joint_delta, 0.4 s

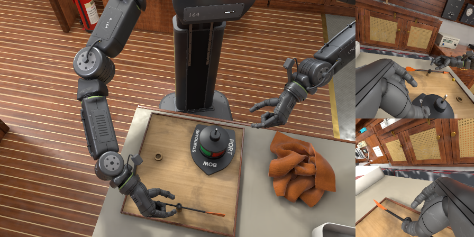R joints 59 38 -70 52 140 -36 -12, 673 -195 75, -1 85 -53, 100 0 0, 15, tips 13 20 104, 13 58 105, 5 37 62, -8 34 55, -18 33 50. L joints 97 57 -117 118 47 -8 105, 486 60 182, -14 -81 -57, -99 17 0, 24, tips 13 -14 104, 13 -64 105, 5 -36 62, -9 -33 55, -18 -33 50. Torso joints 742. Base. Camera 878 -192 842, -53 5 -85, 11 99 -1

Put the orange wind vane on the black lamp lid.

R476462515464496509470493t500505500i500496500m500500500r500500500l500500500 L500500500500500500500501t500501500m500500500r500500499l500500500 B500500500
